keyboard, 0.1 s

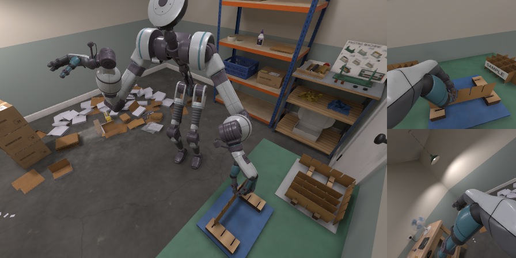R -703 351 853, -65 22 -73, -75 -7 65, 119, tips 21 -14 152, 30 130 154, 6 130 155. L 167 682 363, -23 89 -38, -76 7 64, 0, tips 22 -48 153, 30 -66 154, 5 -67 154. Base. Camera 793, -2 67 74, 100 3 0

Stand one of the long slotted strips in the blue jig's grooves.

L> a1 f1
